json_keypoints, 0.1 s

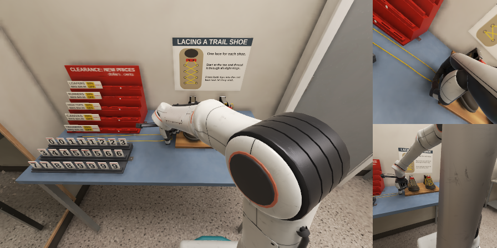R 596 266 10, -1 0 -100, 100 5 -1, 0, tips 25 59 154, 27 75 156, 9 62 98, -14 57 88, -30 57 79. Base. Camera 27 159 587, 78 1 -63, 2 -100 0
{"arm": {"points": [596.4, 266.2, 129.8, 585.7, 265.1, 9.8, 605.6, 266.1, 9.7], "thumb": [24.5, 58.8, 154.0], "index": [26.6, 74.7, 155.7], "middle": [9.1, 61.8, 97.9], "ring": [-13.8, 57.1, 87.6], "little": [-29.8, 56.8, 78.7]}, "base": [0.0, 0.0, 0.000]}

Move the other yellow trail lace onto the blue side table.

{"arm": {"points": [593.7, 265.9, 132.1, 582.6, 264.7, 12.2, 602.6, 265.7, 12.0], "thumb": [27.3, 76.4, 143.2], "index": [30.5, 58.2, 144.9], "middle": [9.1, 61.8, 93.9], "ring": [-13.8, 58.1, 83.6], "little": [-29.8, 57.8, 75.7]}}
